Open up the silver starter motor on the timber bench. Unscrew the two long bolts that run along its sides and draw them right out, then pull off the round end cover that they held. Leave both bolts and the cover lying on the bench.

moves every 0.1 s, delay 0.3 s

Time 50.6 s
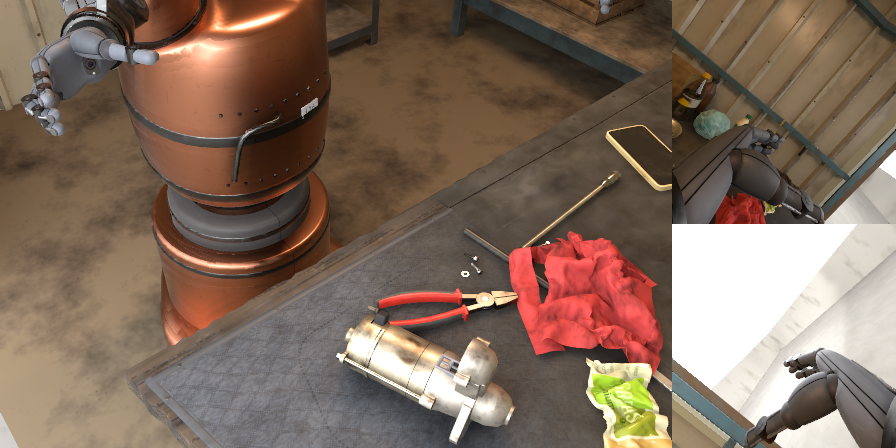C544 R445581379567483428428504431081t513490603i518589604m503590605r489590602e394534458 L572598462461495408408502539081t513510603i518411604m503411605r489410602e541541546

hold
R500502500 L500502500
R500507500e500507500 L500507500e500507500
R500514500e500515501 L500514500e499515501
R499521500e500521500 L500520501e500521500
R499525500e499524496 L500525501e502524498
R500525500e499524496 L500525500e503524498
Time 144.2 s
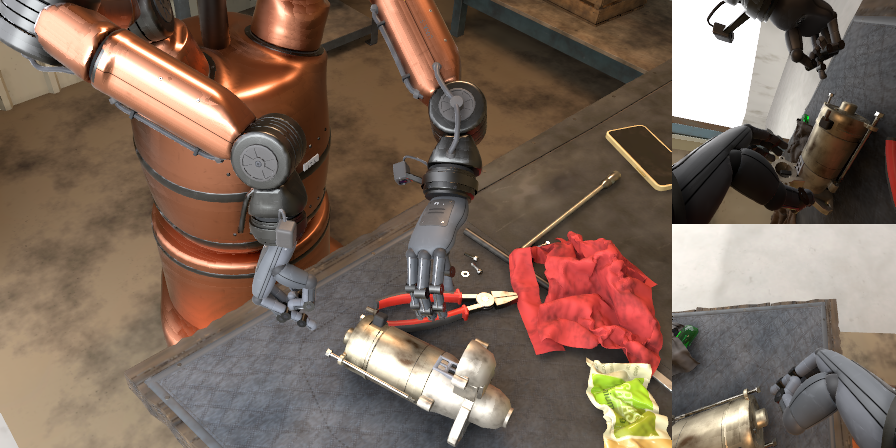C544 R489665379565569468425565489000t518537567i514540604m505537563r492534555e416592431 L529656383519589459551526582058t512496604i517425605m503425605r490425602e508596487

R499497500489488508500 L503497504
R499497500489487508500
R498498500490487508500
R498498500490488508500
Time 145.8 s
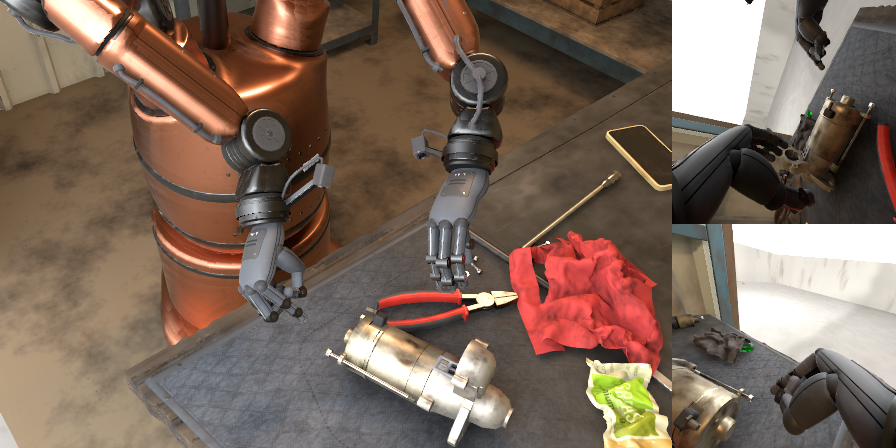C544 R486662379555577466447500415000t518537567i515540604m505537563r492534555e415584436 L534652389519589460551526582058t512496604i518425605m503425605r490425602e511590492

hold
hold
R499499501
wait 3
Rt500500502i500503501
Rt499499515i498515503
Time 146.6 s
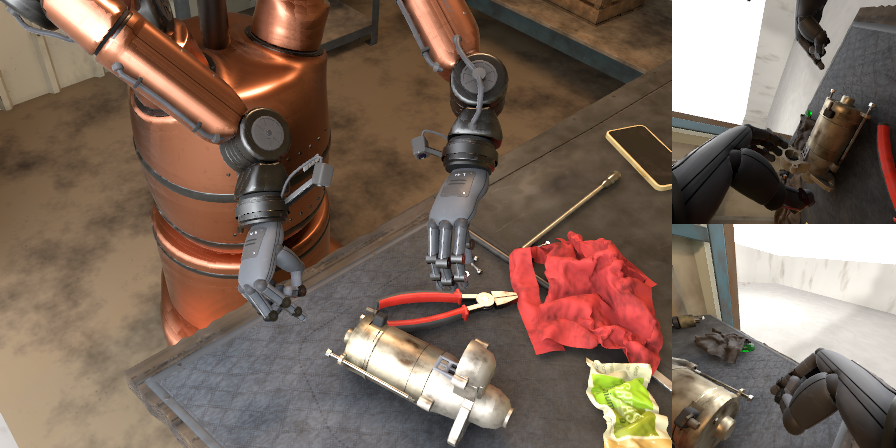C544 R486662379555577466447501415000t518537567i514540604m505537563r492534555e415584436 L534652389519589460551526582058t512496604i518425605m503425605r490425602e511590492

Rt498484532i498531503
Rt496464533i498540500
Rt497456519i500536496
Rt498469505
Rt499484499
Rt499493499
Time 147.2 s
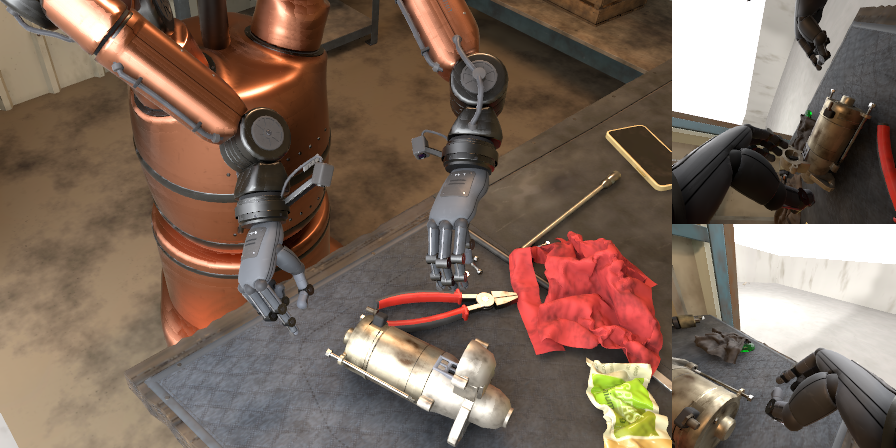C544 R486662379555577466447500415016t515523599i512566608m505537563r492534555e415584436 L534652389519589460551526582058t512496604i518425605m503425605r490425602e511590492

hold
hold
hold
R501502500t500506501i499497500
R502503499t500512498i499490493
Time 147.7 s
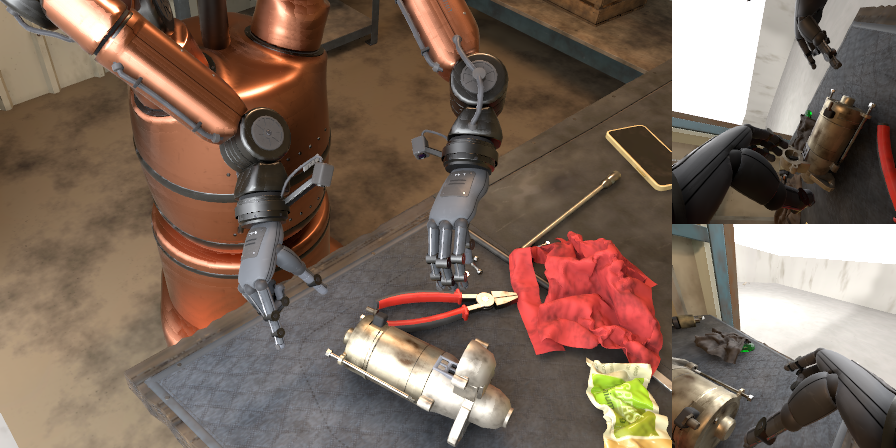C544 R486662379555577466447500415059t513489603i513585605m505537563r492534555e415584436 L534652389519589460551526582058t512496604i518425605m503425605r490425602e511590492

R503504499t500515492i500490490
R503504499t500513488i501492487
R502504499t500511489i501492490
R502503498t501511494i501490495
R502503498t501510497i501490498
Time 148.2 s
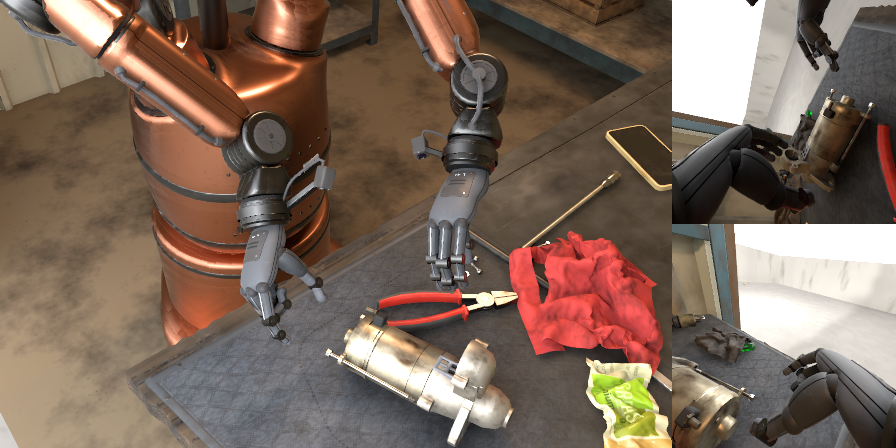C544 R487663379555577466447501415041t513502601i512573601m505537563r492534555e416585436 L534652389519589460551526582058t512496604i518425605m503425605r490425602e511590492

R503504499t501513499i501488500
R502504499i500495500
R502503499t501505500i501495500
R502503499i500499500
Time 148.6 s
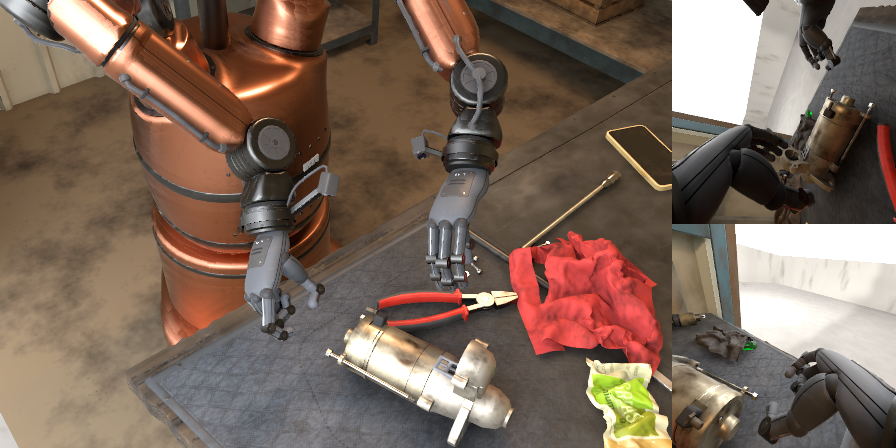C544 R488664378555577466447501415021t514516591i514563591m505537563r492534555e417586435 L534652389519589460551526582058t512496604i518425605m503425605r490425602e511590492

R503504499t500496499i501494498m500500499
R503504499t499497500i500498500m500499500
R502504499t500501499i500498499
R502503499t501509497i501493497m500500498r500501498
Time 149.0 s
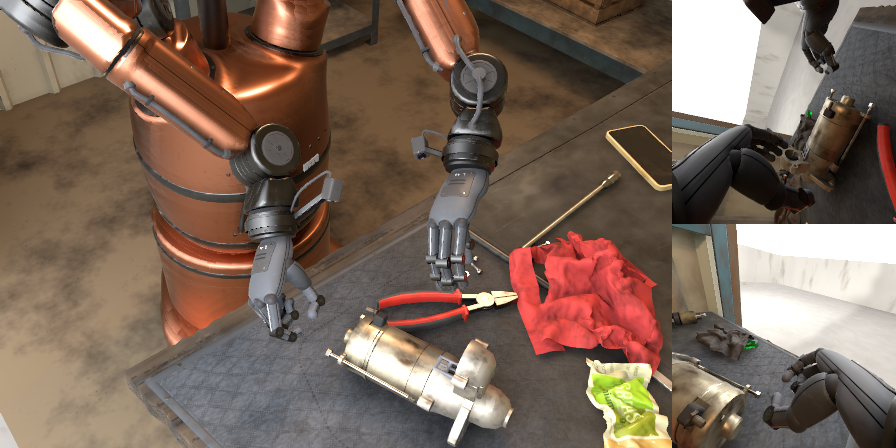C544 R489666377555577466447501415009t515525591i515555592m505537563r492534555e418588434 L534652389519589460551526582058t512496604i518425605m503425605r490425602e511590492

R502503499t500502500i500498500m500501500r500501500
R503504499t501506498i501495498m500500498r500500499
R503504499t500498502i499504502m500500501r500499501
R502503499
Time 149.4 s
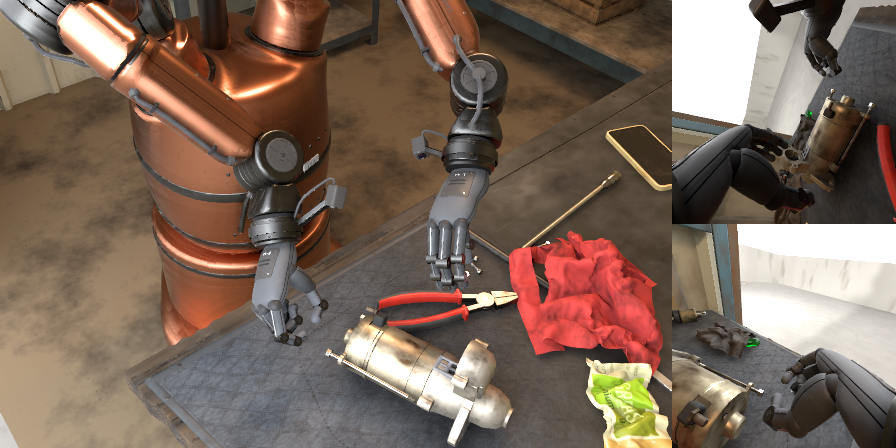C544 R490668377555577466447501415006t515525589i515551590m505536562r492534555e419590433 L534652389519589460551526582058t512496604i518425605m503425605r490425602e511590492

R502503499r500500501
R501502499
hold
hold
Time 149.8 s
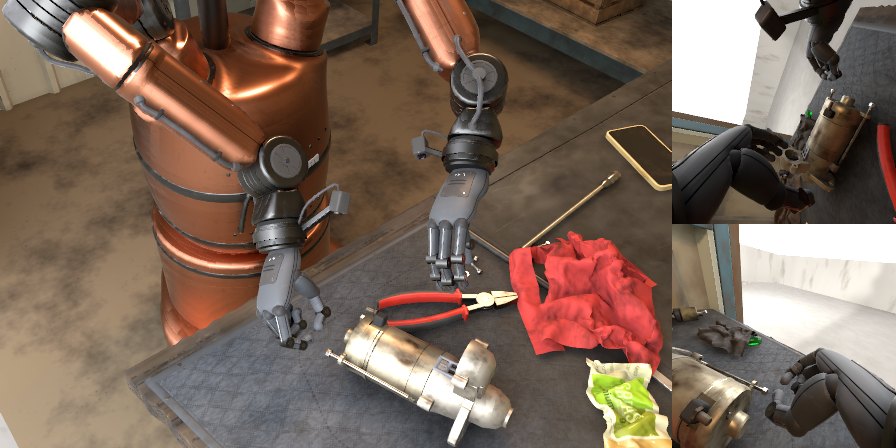C544 R491670376555577466447501415004t515527590i515551591m505536562r492533555e420591432 L534652389519589460551526582058t512496604i518425605m503425605r490425602e511590492

hold
R504503498
R507506496
R509508495
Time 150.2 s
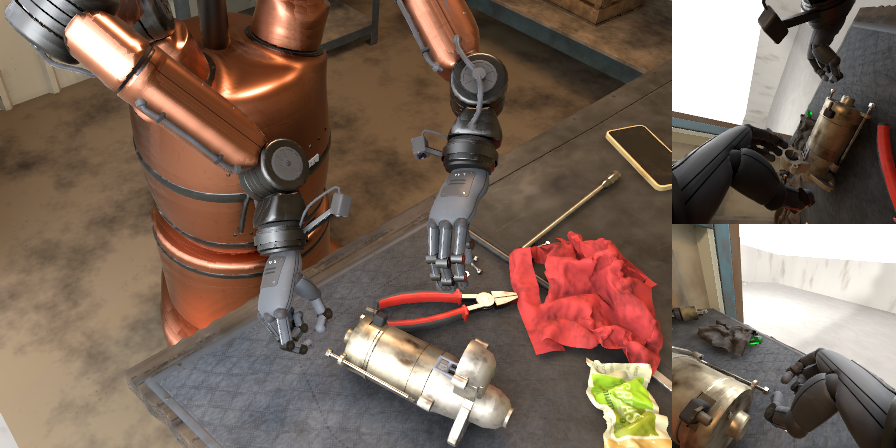C544 R491670376555577466447501415006t515526591i515553591m505536562r492534555e421592432 L534652389519589460551526582058t512496604i518425605m503425605r490425602e511590492

R509507495
R509508496
R508507496499500500500
hold
